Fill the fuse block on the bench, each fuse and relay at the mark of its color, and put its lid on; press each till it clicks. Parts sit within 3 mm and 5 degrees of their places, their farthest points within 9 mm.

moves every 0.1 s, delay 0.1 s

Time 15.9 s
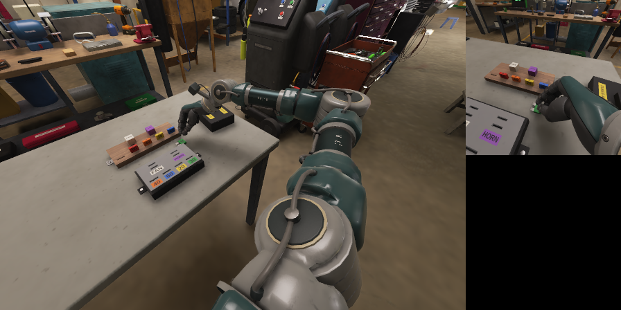C546 R454599379458581459430500571000t516545622i525553626m505548624r490542561l479540554e562557340

hold
hold
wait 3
R499500498
hold
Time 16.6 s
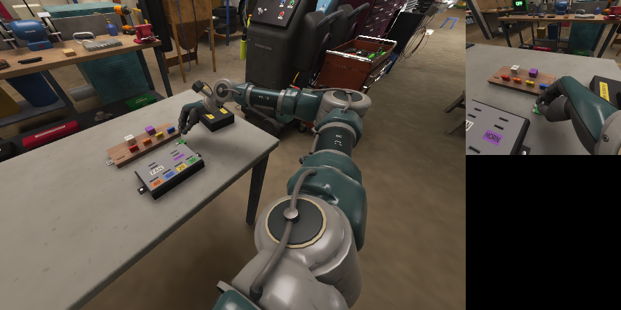C546 R454599379457580458430500571000t516545622i525553626m505548624r490542561l479540554e562557340

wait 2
Rt499500500i500499500
Rt499493502i501508502m500498497
Rt499477505i500526504m499491482r500499501l500500501
Rt498459503i495542500m500492464r500500502l500500502
Rt498458500i491542496m499498462r499500503l500500503
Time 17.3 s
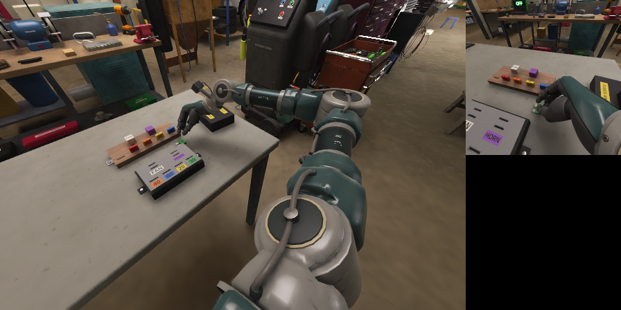C546 R454599379457580458430500571011t515530626i525571629m505541611r490541561l479540555e562557340

Rt500466496m501505473r499500503
Rt501480496i495512496m501503489r500500502l500500502
Rm501501496r500500502
Rt500496499m501501497r500499501
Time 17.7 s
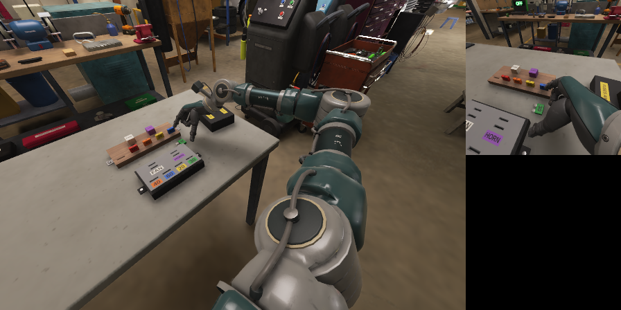C546 R454599379457580458430500571069t515490623i516605624m505543577r490541564l478540558e562557340

Rt500499500i499500500r500499501l500499501
hold
hold
hold
Rl501500500
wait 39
Rt500504501i500489502
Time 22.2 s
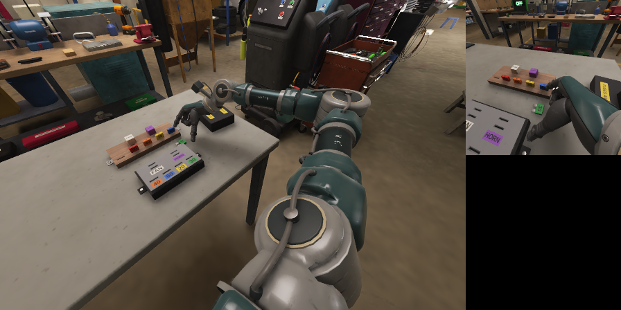C546 R454599379457580458430500571072t515488623i515606623m506544574r490540566l479539559e562557340

R499500498500500501500t500510501i500484502
R498500499t500511501i500484501
R497501499t500513500i500488500
R497501499499501500500t500512500i500489500
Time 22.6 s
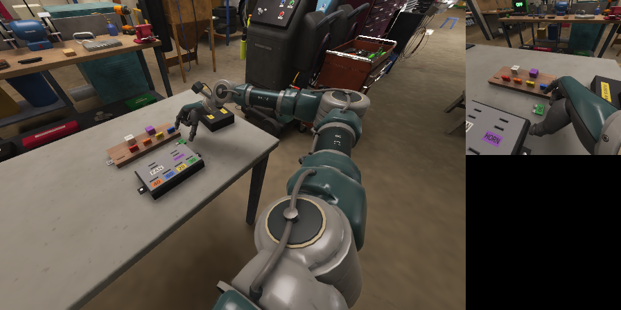C546 R453600379457580458430500571049t515501624i515586625m506544574r490540566l479539559e562557340

R498502499499501501500t500512500i500488500
R499502499t500512500i500494500
R498503499t500511500i500495500
R498503499t500501500i500496500
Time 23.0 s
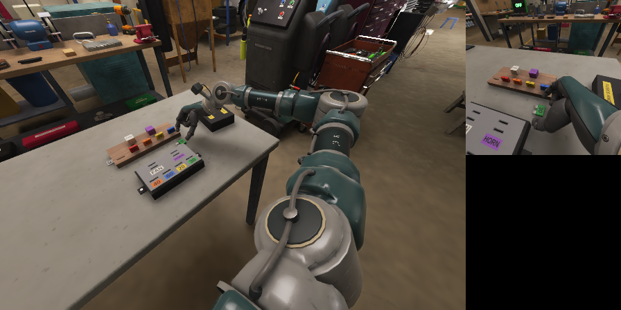C546 R452601379456579457430500572029t515516624i515576625m506544574r490540566l479539559e561558340

R498503499t500506499i501488498m500500498r500500498l500500499
R498503499499500501500t500502500i500499500m501500500r500500501l500500501
R497503498t500501500i500501500m500500501r500500501l500500501
R498503498t499501501i499504501
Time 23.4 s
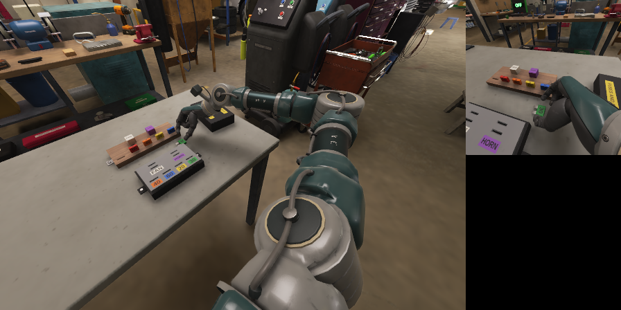C546 R451603379455578456430500572024t515519624i515572625m506544574r490540566l478539560e560558341

R498503498t500501500
R499503499
R499502499t500501500
R500502499
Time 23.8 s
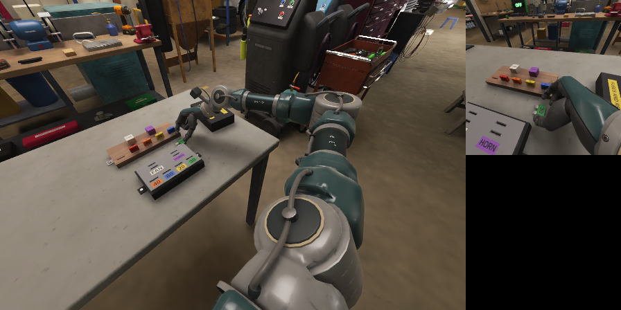C546 R450604379455578456430500572024t515520624i515573626m506544574r490540566l478539560e560559341

hold
hold
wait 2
R500502498
R500507499500501501500
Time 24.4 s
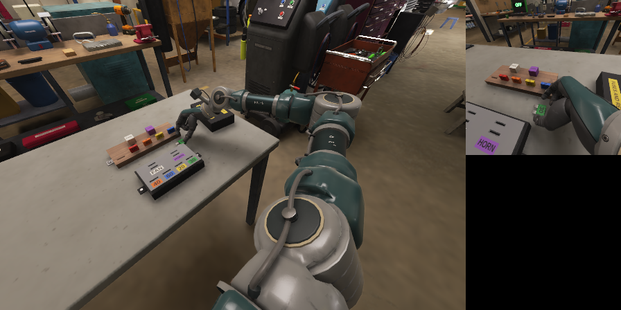C546 R450605379455578456430500572023t515520625i515573626m506544574r490540566l478539560e560559341

R500510499
R501511498
R500510498
R500510498
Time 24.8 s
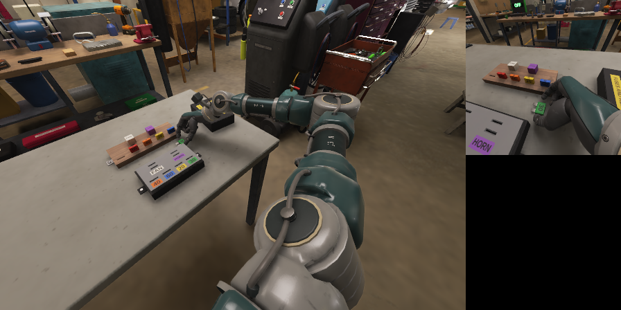C546 R451609379454578457431499572023t515520625i515573626m506544574r490540566l478539560e560560341

R500508499
R500506498
R500505498
R500503498t497500500
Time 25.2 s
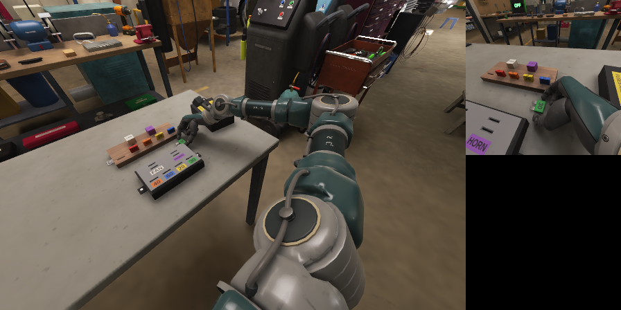C546 R450611380454577457431499572023t517520625i516573626m506544574r490540566l478539560e559560342

hold
hold
R500502498t497506500i499495500
Rt498506500
R500501498i499494500
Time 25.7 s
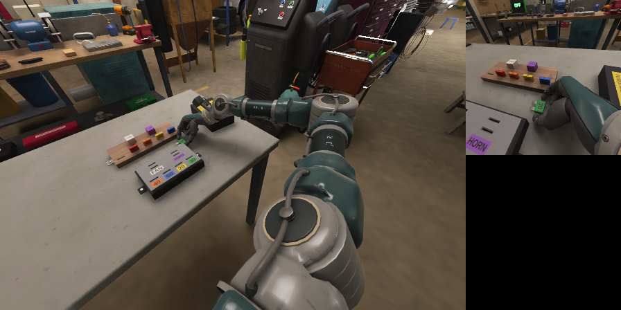C546 R450610380454577457431499572019t517523625i515571626m506544574r490540566l478539560e559560342

Rt499506499i500493499
Rt499506499i500492499
R500501497i500493500
R500500497t499503499i500495499r500500499l500500499
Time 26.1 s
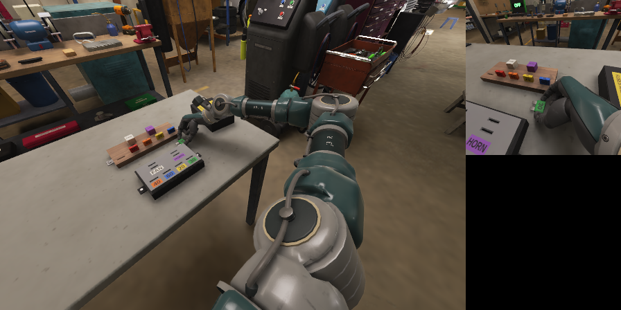C546 R450610380454578457431499572014t516526625i515567626m506544574r490540566l478539560e559560341

Rt500508498i501491497m500500497r500500497l501500498
Rt501512497i502488496l501500497
Rm500500497r500500497
Rt500511497m500500497r500500497l501500497
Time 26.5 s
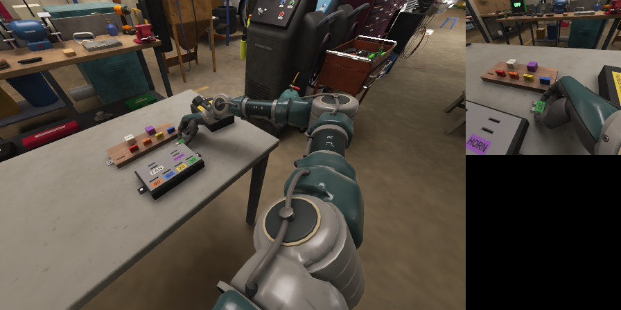C546 R450610379454578457431499572013t516527624i516566625m506544571r490540563l479539557e559560341

R500500498m500500497r500500497
Rm500500497r500500497l501501498
R500501498m500500497r500500497l500500498
hold
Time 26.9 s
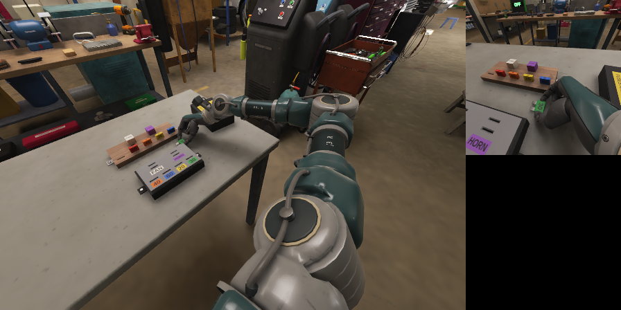C546 R450611379454578457431499572013t516527624i516566625m506544567r490540560l479540554e559560341

Rm500500497r500501497l500500498
hold
Rm500500497l500501499
R500500498
Rm500501498r500501499l500501499
hold
R500499498
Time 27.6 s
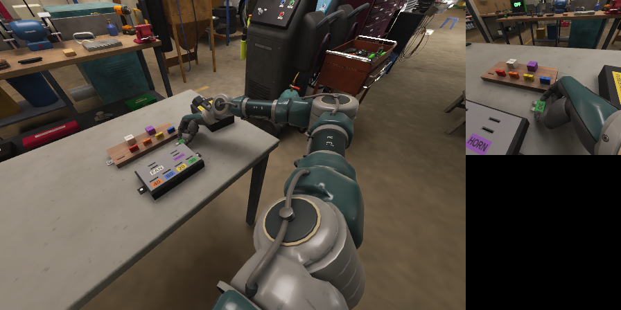C546 R450610379454578457431499572013t516527624i516566625m506545562r490542556l478541551e559560341

R500497498t501511498i501489497r499502499l500501500
R500494499
R500491499t501508498i501493498
R500490499t500505499i500496499m500500502r500500501
R500489499m500499503r500499502l501499502
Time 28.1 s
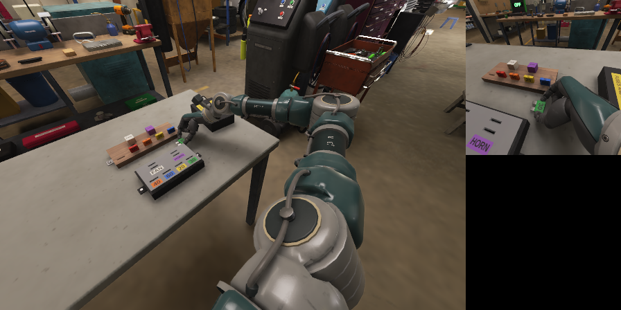C546 R451608379454578457431499572014t516527624i515566625m506545562r490543556l478542551e560559341

R500491499m500499503r500499502
Rm500500502r500499502
hold
hold
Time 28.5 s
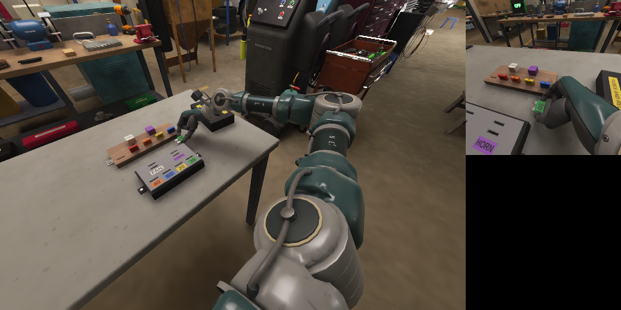C546 R451606379454578457431499572014t516526624i515567625m506544566r490542559l479541553e560559341

R500497498
R500491498e499493500
R500483498e499484500
R500476498e499477501
R500472498e499476500
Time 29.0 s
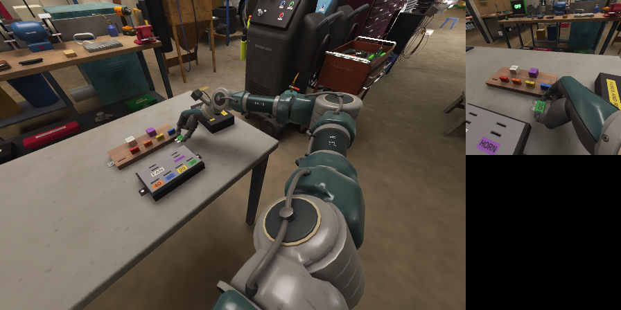C546 R451606379454578457431499572014t516526624i515567625m506544566r490542559l479541553e560558341

R500471499e499476500
R500474498e499477500
R500475499e499477500
R500477498e499478501
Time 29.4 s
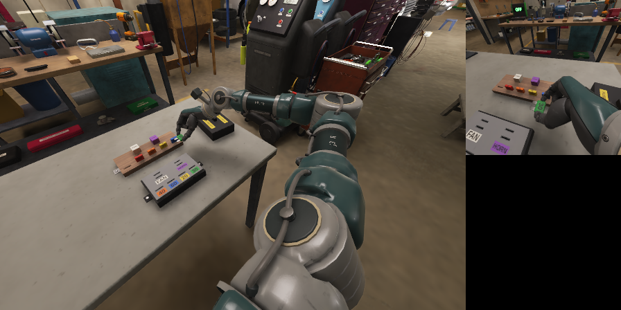C546 R450604379454578457431499572014t516526624i515567625m506544566r490542559l479541553e560558341

R500482499e499480501
R500490498e498485501
hold
R500499498
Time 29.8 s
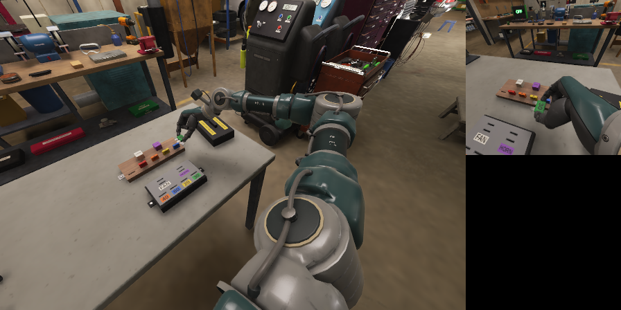C546 R451606379454578457431499572014t516526624i515567625m506544566r490542559l479541553e560559341

hold
hold
R501498497
R504496489
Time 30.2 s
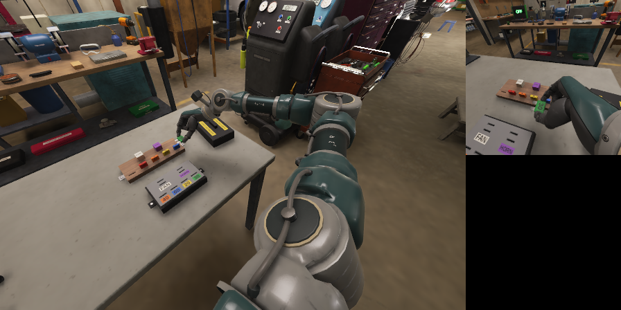C546 R451606379454578457431499572014t516526624i515567625m506544566r490542559l479541553e560559341

R507495481500501498500
R507496479500504493500
R505497482500508488500i501494499m500500501r500500501l500500501
R503497487500511485500t500507499i501493499
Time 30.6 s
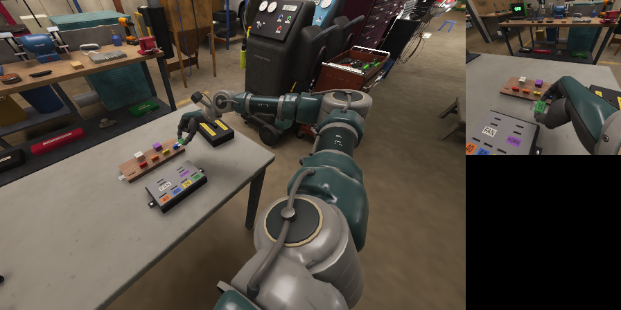C546 R453605372458580458434504575014t516526624i515567625m506544566r490542559l478541553e564556339

R502498490501512484500t500508498i501492498m500500499r500501499l500500499
R501499491501511484500t500509498i501491498r500501498l500501498
R501498491500511484500t501510497i502490497m500501498r500501497
R501498491500511484500t501511497i502489497m500501498l500501499
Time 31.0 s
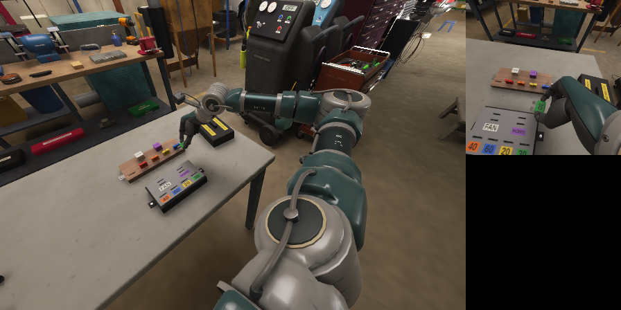C546 R455605369471589465450517585013t516527624i515566625m506544565r490543558l478541552e560558341

R502498491501511484500
R502498491501511484500l501500499
R502499491500511483500
R501500491500511483500
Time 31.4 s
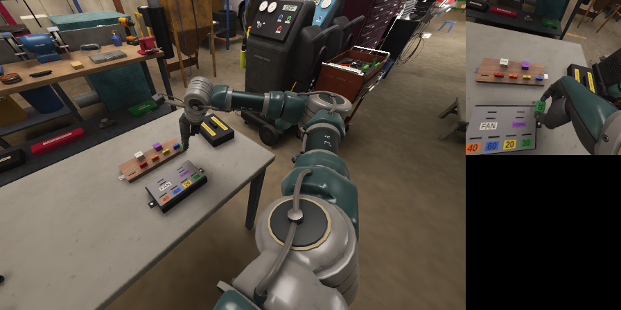C546 R456604366486594469470525592013t516527624i516566625m506545563r490543556l478542551e551562345

R501500491500511484500
R501500491500511484500
R502499492500511483500
R502499492501511483500
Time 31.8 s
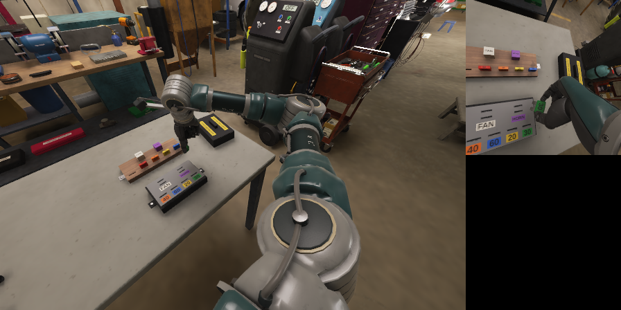C546 R457605363503595470492530595013t516527624i516566625m506545563r490543556l478542551e538565349

R502500491501511484500e470500505
R501500492500511485500e473494504
R501500492500510485500t501506499i500495499e475482504
R501501492500510484500t502505499i500496499m500500501r500500501l500500501e475467504
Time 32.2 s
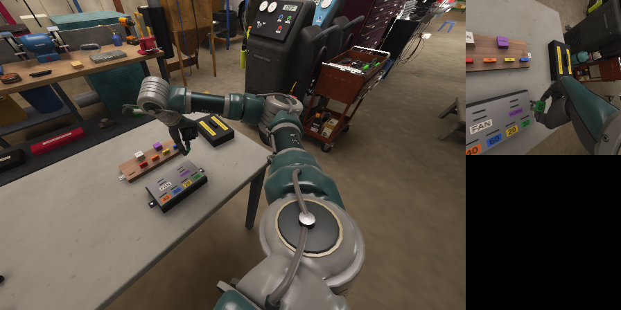C546 R458605360520593468515529594013t516527624i515566625m506545563r490543556l478542551e526562350

R502500492500511484500m500499502r500499502l500499502
R503499492501511484500t501506499m500499503
R503501492501511484500t500505499e470460496
R503500493500511484500r500500501l501500501e467461493
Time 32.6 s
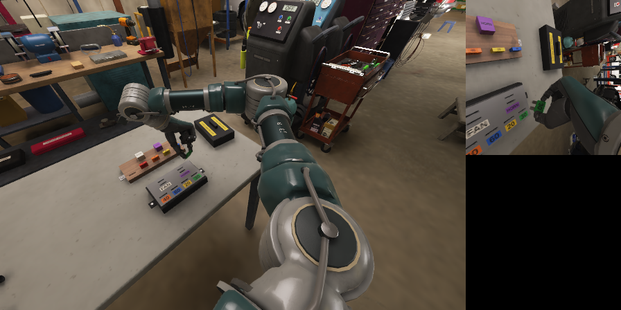C546 R460605357535587464536523591014t517527624i515567625m506544565r490542558l478541553e514546350

R503501493500512484500t500507499i501493499e466470491
R503502493500511484500t500505499i501494499m500500499e463476489
R503503493501511484500i501495499m500501500e463482488
R502504493501511484500t499505499m500500501e462486486
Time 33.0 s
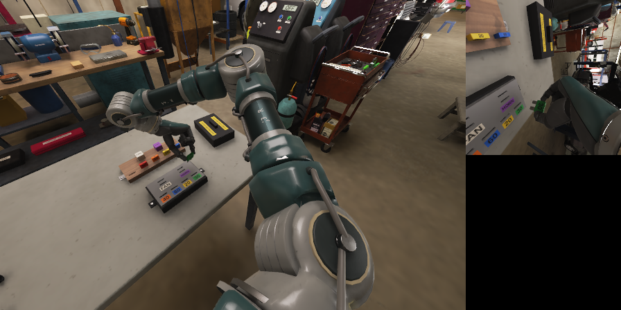C546 R461605354548577457554512583013t517527624i515567626m506544565r490542559l479541553e500534346

R503505493500511484500e460490484
R502509493500510486500i500495499e463497485
R502515493501509488500e468507488
R502520495501506492500e477514493
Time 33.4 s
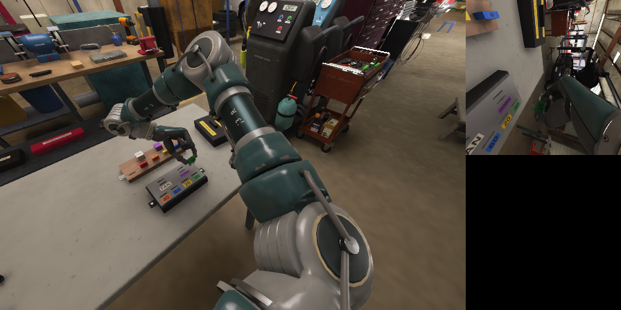C546 R462608351556566449568499573014t516527624i515567625m506544566r490542559l479541553e485533340

R502521498500502497500e490518500
R501516499e496515502
R501508498e500509502
R500502498e499504500
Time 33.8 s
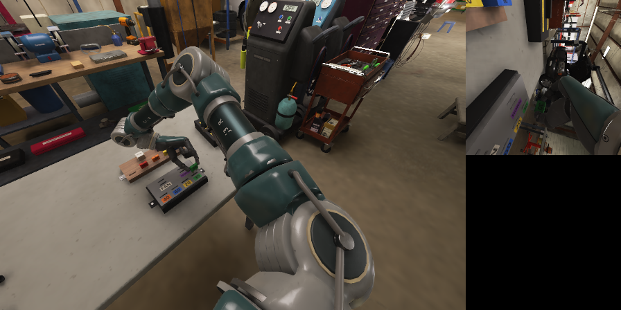C546 R463616351557563447570495571014t516527624i515567625m506544566r490542559l479541553e482538339

hold
hold
hold
R501503498
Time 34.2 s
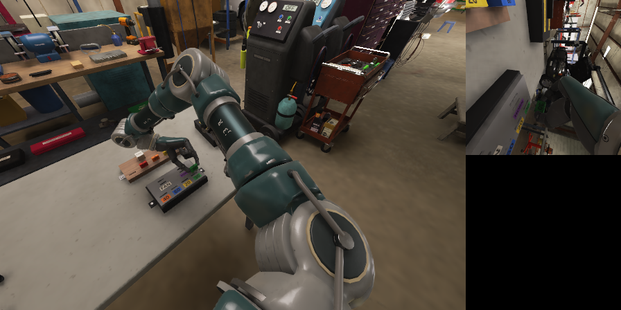C546 R463616351557563448570495571014t516527624i515567625m506544566r490542559l479541553e482537340

R501506498
R501506498499500499500
R500503498
R500501498500500500500
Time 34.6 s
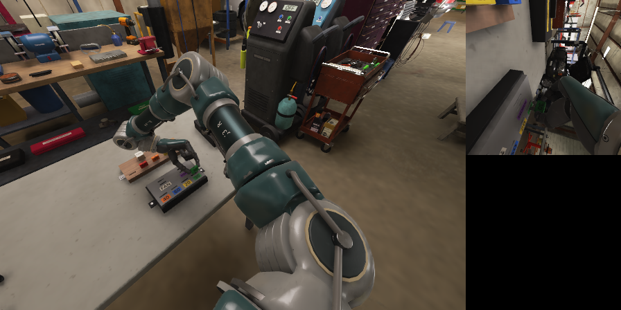C546 R463618350558562447570495571014t516527624i515567625m506544566r490542559l479541553e481539339

hold
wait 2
R500499498501500500500
R500499498502500500500
R500500498
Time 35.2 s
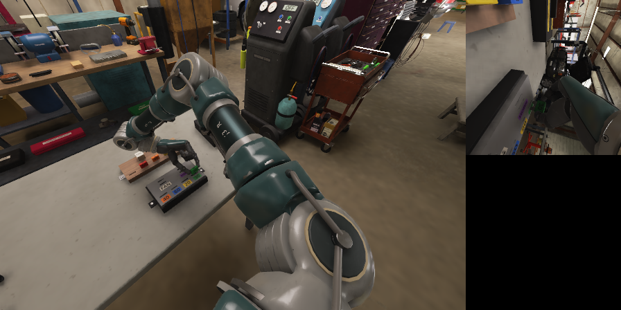C546 R463618350557563448570495571014t516527624i515567625m506544566r490542559l479541553e481539339

R500501499
R500502499
hold
R501501498
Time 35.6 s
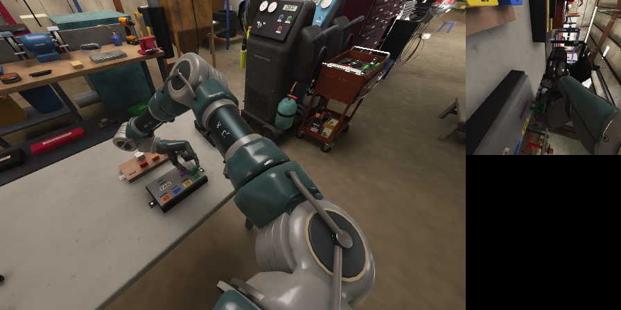C546 R463619350558563448570494571013t516527624i515567625m506544566r490542559l479541553e481540339

R501501498
Rt502505499
Rt503506499i501494499
Rt503507498i501493498m500500499r500500499
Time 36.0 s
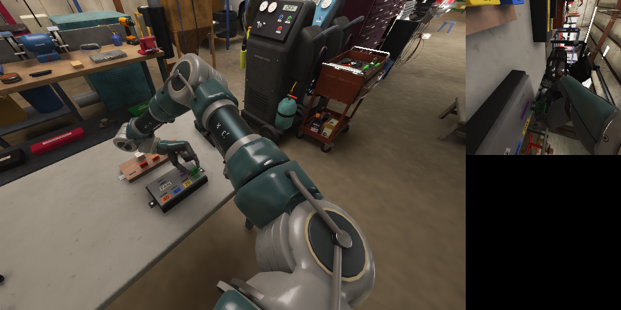C546 R463619350557563448570494571013t515527624i515567625m506544566r490542559l479541553e481540340

R501501498t502508498i501491498m500501498l500500499
Rt502509498i501490498r500501498l500501498
Rt502510498i502489498m500501498
Rt503511497i502489497r499501498
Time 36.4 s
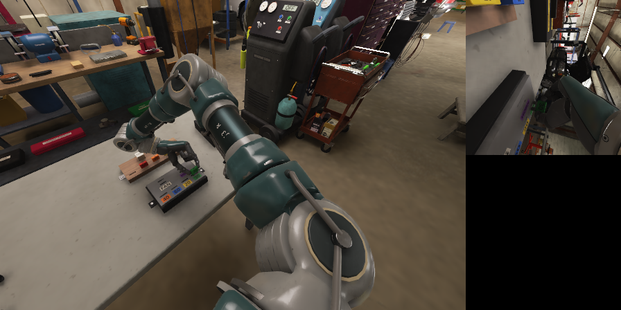C546 R463619350558563448570494571013t516527624i515566625m506545565r490543557l478541552e481540340

R500499499l500500499
Rm500500499
R499498499
R498498499t501507498i501493498
